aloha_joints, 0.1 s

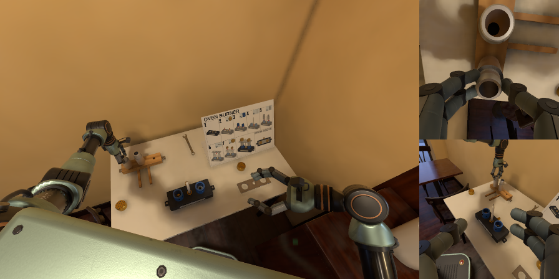R joints -15 22 136 78 -83 29, 333 -73 401, 12 88 -46, 99 -7 11, 56, tips 0 -37 146, 12 36 146, -12 35 147. L joints 24 35 45 32 -75 11, 474 559 113, 1 0 -100, -82 -58 -1, 25, tips 0 23 145, 12 -19 147, -12 -19 147. Torso joints 930. Base. Head 12 53. Camera 125 17 883, 59 13 -80, 22 -98 0
[0.415, 0.603, 0.790, 0.564, -1.313, 0.194, 0.20, 0.000, 0.023, 0.145, 0.012, -0.019, 0.147, -0.012, -0.019, 0.147, -0.260, 0.388, 2.378, 1.370, -1.444, 0.511, 0.44, 0.000, -0.037, 0.146, 0.012, 0.036, 0.146, -0.012, 0.035, 0.147, 0.930, 0.000, 0.000, 0.000, 0.218, 0.925]

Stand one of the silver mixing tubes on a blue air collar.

[0.393, 0.617, 0.849, 0.578, -1.349, 0.216, 0.07, 0.000, 0.011, 0.141, 0.012, -0.011, 0.144, -0.012, -0.011, 0.144, -0.261, 0.390, 2.379, 1.371, -1.442, 0.510, 0.45, 0.000, -0.038, 0.146, 0.012, 0.035, 0.147, -0.012, 0.036, 0.147, 0.930, 0.000, 0.000, 0.001, 0.217, 0.925]
